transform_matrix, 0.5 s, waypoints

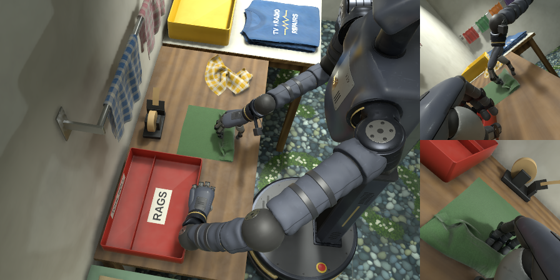R 400 -110 795, 2 0 -100, 100 2 2, 49, tips 15 14 124, 21 78 125, 4 79 125, -13 79 122, -28 81 109. L 450 191 871, -5 -49 -87, 9 86 -50, 11, tips 15 -34 124, 21 -60 125, 4 -60 125, -12 -60 121, -28 -63 110. Base. Camera 427 765 2099, 3 -54 -84, -99 -10 3
right matrix: -0.019 1.000 0.024 0.400 1.000 0.019 -0.001 -0.110 -0.001 0.024 -1.000 0.795; gripper: 0.049; thumb: 0.015 0.014 0.124; index: 0.021 0.078 0.125; middle: 0.004 0.079 0.125; ring: -0.013 0.079 0.122; little: -0.028 0.081 0.109
left matrix: -0.995 0.091 -0.048 0.450 0.103 0.863 -0.495 0.191 -0.004 -0.497 -0.868 0.871; gripper: 0.011; thumb: 0.015 -0.034 0.124; index: 0.021 -0.060 0.125; middle: 0.004 -0.060 0.125; ring: -0.012 -0.060 0.121; little: -0.028 -0.063 0.110
base: 0.000 0.000 0.000

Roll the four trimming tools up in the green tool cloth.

right matrix: -0.019 1.000 0.024 0.400 1.000 0.019 -0.001 -0.111 -0.002 0.024 -1.000 0.789; thumb: 0.015 0.015 0.124; index: 0.021 0.079 0.126; ring: -0.012 0.078 0.121
left matrix: -0.995 0.091 -0.048 0.450 0.103 0.863 -0.494 0.191 -0.003 -0.497 -0.868 0.870; thumb: 0.015 -0.034 0.125; index: 0.021 -0.059 0.126; middle: 0.004 -0.059 0.125
